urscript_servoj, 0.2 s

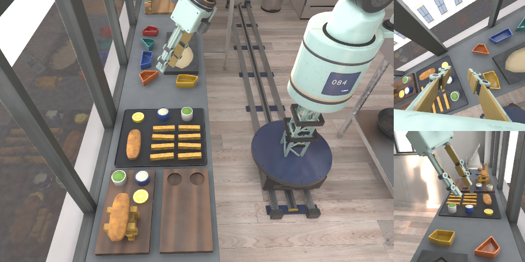R joints 76 31 131 25 -11 24, 176 -705 192, 3 -47 -88, -81 50 -30, 57. Torso joints 222. Camera 1009 -631 793, -64 3 -76, 3 100 1
servoj([1.3291, 0.5436, 2.2859, 0.4277, -0.1918, 0.4114])
rq_move(172)
set_torso([0.222])

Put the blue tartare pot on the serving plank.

servoj([1.2930, 0.5809, 2.2785, 0.2517, -0.2377, 0.3708])
